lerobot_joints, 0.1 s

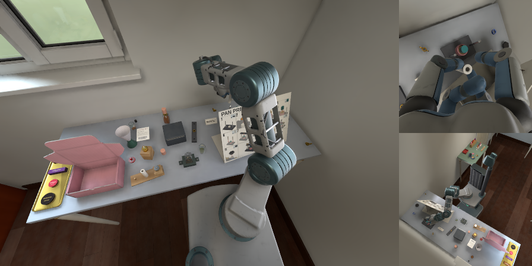R joints 38 -70 29 87 60 48 131, 637 -81 1026, 28 -51 -82, -88 -48 0, 15, tips 0 -18 158, 39 0 158, 0 16 160, 24 0 98. Torso joints 594. Base. Head -6 54. Camera 13 156 1556, 58 -6 -81, -10 -100 0
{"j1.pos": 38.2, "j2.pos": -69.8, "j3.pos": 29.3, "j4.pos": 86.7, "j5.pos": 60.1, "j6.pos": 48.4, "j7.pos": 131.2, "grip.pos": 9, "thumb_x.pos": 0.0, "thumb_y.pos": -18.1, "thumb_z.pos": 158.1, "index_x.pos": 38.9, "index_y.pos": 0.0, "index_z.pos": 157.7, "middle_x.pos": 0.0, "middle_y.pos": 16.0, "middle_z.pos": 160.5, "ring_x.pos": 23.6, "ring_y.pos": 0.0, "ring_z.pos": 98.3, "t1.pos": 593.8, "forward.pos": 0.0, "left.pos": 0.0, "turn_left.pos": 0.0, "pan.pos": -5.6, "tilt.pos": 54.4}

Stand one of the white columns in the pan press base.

{"j1.pos": 39.8, "j2.pos": -70.3, "j3.pos": 32.4, "j4.pos": 87.2, "j5.pos": 57.7, "j6.pos": 45.3, "j7.pos": 136.4, "grip.pos": 0, "thumb_x.pos": 0.0, "thumb_y.pos": -12.6, "thumb_z.pos": 155.9, "index_x.pos": 39.0, "index_y.pos": 0.0, "index_z.pos": 157.6, "middle_x.pos": 0.0, "middle_y.pos": 4.1, "middle_z.pos": 155.2, "ring_x.pos": 23.3, "ring_y.pos": 0.0, "ring_z.pos": 98.8, "t1.pos": 593.8, "forward.pos": -0.2, "left.pos": 0.0, "turn_left.pos": 0.0, "pan.pos": -5.6, "tilt.pos": 54.4}
